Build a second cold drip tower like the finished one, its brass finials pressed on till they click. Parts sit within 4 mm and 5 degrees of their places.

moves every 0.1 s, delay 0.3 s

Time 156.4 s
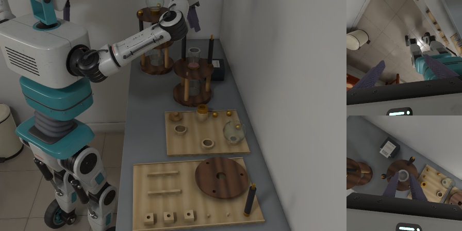C539 R527655590531594514543499410034e500616513 L363665613485597478582500443128e298620628

B500500424
B500500423
B500500424
B500500427
B500500432
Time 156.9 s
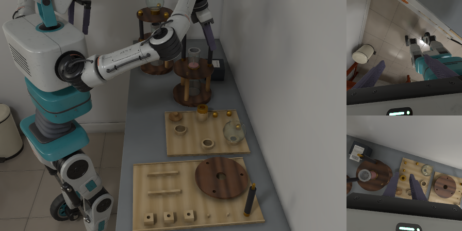C539 R541655545534594505516500401034e494616479 L389665612480596483563500423128e330619644

B500500438
B500500445
L499500500 B500500454
R500500501 B500500464
B500500475
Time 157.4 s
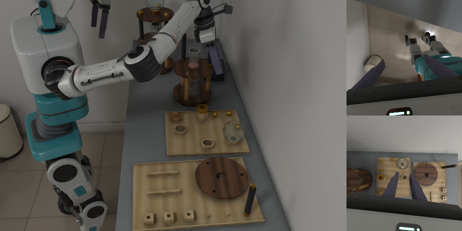C539 R542655501534594496490500400034e479616448 L413665605476596489541500409128e365619651

B500500486
R500500502 L499500501
hold
hold
hold
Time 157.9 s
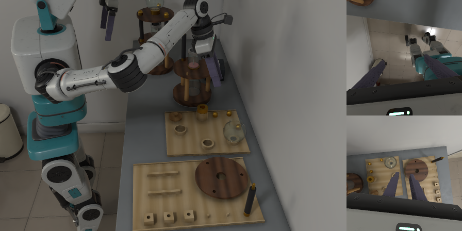C539 R539655483533594493480500402034e469616436 L421665600475597492531500405128e382619652

hold
R503503493500502500510
R506507485499505499500
R510514473499508498500
R514520464499511498500
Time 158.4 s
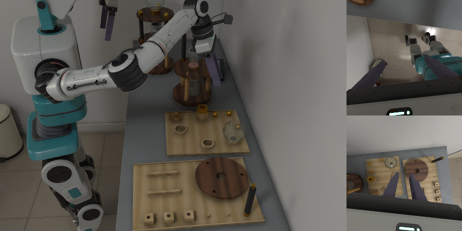C539 R539655484533594493480500402034e469616436 L421665600475597492532500405128e381620652

R516523457499513497500
R517524454498514497500
R517524453498514497500
R517524454498514497500
R517525454498514497500
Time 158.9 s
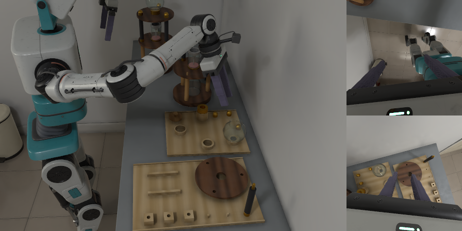C539 R546665466535593484461499408044e468621430 L421665600475597492532500405128e381620652

R517525454498515497500
R517524454498514497500
R517524454498514497500
R516524454498514497500e505507504
R516524455498514497500
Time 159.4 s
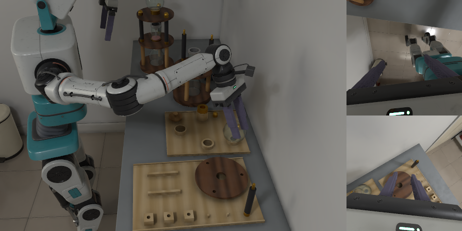C539 R556678440533590472437498422044e468628425 L421665600475597492532500405128e381620652

R515521459498514496500
R513519466498512497500
R509518478498507498500
R505516490
R502509497
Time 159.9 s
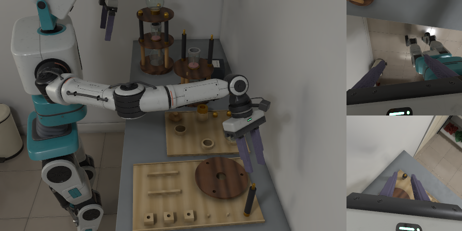C539 R564691416528587460419500442044e471634428 L421665600475597492532500405128e381620652

hold
hold
hold
hold
hold
hold
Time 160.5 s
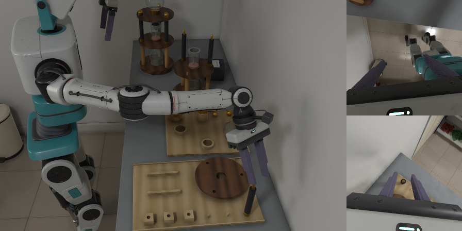C539 R566697411528586458417500445044e473637431 L421665600475597492532500405128e381620652

hold
R500508500
R500518500
R500529500
R500535500
R500538499
R500538499
R500537500
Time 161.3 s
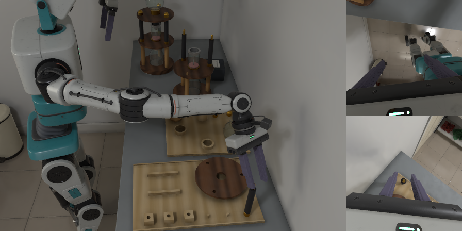C539 R566704411528586458417500445044e473640430 L421665600475597492531500405128e381620652

R499534501
R499527500
R500519500
R500510501
R500503500
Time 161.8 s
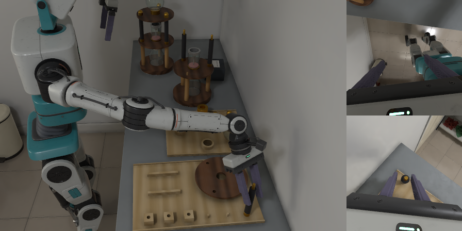C539 R566724411528586458417500445044e474650432 L421665600475597492532500405128e381620652

hold
R500500500
hold
R500500500500500500470
hold
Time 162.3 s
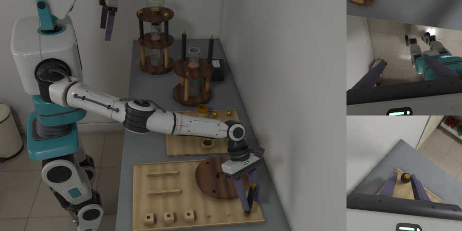C539 R566730411528587458417500445044e475652434 L421665600475597492532500405128e381620652

hold
hold
hold
hold
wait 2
R500496500500500500492
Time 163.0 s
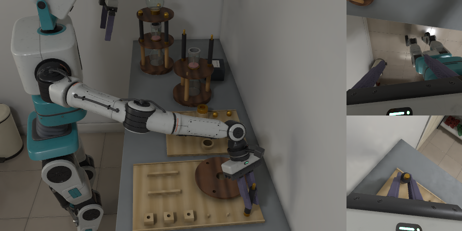C539 R566730411528587458417500445021e475652433 L421665600475597492532500405128e381620652

R500488500
R498481505500499500500
R496478516500495500500
R493479529500491500500
R490483542500487501500
R488486549500484501500
R487486552500484500500
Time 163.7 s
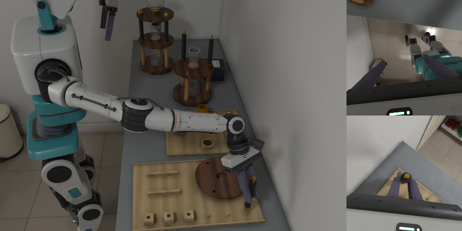C539 R565723414529586459419500442021e473648430 L421665600475597492532500405128e381620652

R486486552500484500500
R487486553500483501500e498488499
R487486553501483501500
R487486553501484501500
R487487552500484500500
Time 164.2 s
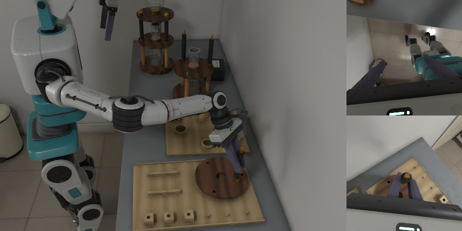C539 R559714440540586469438500421021e469642423 L421665600475597492532500405128e381620652

R487486553500483500500
R486486553500483500500
R486486553501484501500
R486486553501484501500
R486486552500483500500e507491516
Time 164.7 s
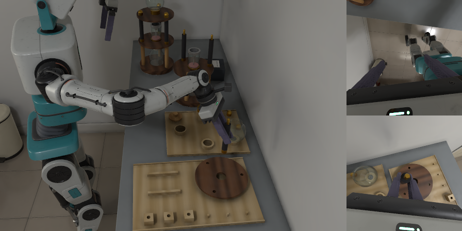C539 R551706469548586483466500406021e470637425 L421665600475597492531500405128e381620652

R486486552500483500500e507489518
R486486553500484500500
R486486553501484500500
R485486553501483500500
R485485552500483500500
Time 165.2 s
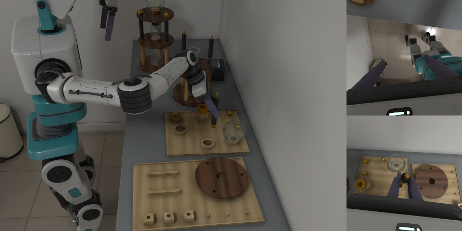C539 R543699498550587498497499400021e474633434 L421665600475597492531500405128e381619652

R485486552500484500500
R486486553501484500500
R485486553501483500500e504492529
R484486552500483500500
R484485552500483500500
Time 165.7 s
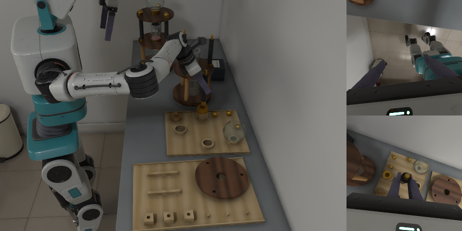C539 R536691524549587512525499403021e478629447 L421665600475597492531500405128e381619652

R484486552501484500500
R485486552501484500500
R485486549500484500500
R486488545500484500500
R489494534501488499500
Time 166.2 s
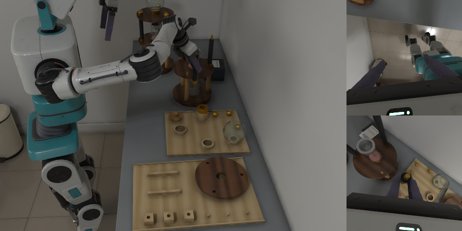C539 R526683556541587528557500418021e479626465 L421665600475597492531500405128e381620652

R494503521501494499500
R498506510
hold
hold
R500500499
